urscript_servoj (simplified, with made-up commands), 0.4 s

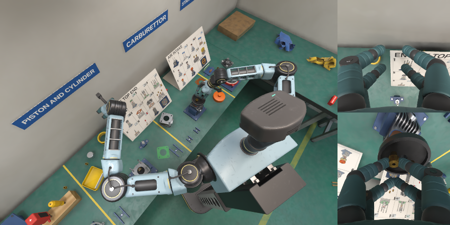R joints 92 54 -103 115 -98 56 99, 478 -128 196, 23 31 -92, -79 61 0, 8, tips 19 -12 130, 19 13 130, -19 6 127, -19 -4 127. L joints 77 73 -67 104 -122 76 -38, 584 414 340, 60 23 -77, 36 -93 0, 26, tips 18 21 131, 19 -21 131, -19 -22 131, -19 21 131. Torso joints 794. Base. Camera 56 337 1144, 38 -22 -90, -49 -87 0
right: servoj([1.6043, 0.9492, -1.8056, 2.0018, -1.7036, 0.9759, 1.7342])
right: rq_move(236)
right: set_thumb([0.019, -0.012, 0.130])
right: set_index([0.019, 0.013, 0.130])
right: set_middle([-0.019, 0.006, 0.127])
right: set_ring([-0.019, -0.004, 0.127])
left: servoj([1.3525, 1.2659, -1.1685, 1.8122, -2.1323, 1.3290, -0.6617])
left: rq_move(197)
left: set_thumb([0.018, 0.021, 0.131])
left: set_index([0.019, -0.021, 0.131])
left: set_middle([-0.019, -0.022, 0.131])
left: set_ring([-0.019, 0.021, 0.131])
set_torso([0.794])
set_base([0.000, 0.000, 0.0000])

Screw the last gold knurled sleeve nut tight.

right: servoj([1.6071, 0.9371, -1.8085, 2.0541, -1.8560, 1.0178, 2.0950])
right: rq_move(255)
right: set_thumb([0.018, 0.020, 0.108])
right: set_index([0.019, -0.032, 0.090])
right: set_middle([-0.019, -0.030, 0.095])
right: set_ring([-0.019, 0.031, 0.095])
left: servoj([1.3522, 1.2670, -1.1686, 1.8127, -2.1321, 1.3281, -0.6619])
left: set_index([0.019, -0.022, 0.131])
set_base([0.000, 0.000, -0.0001])
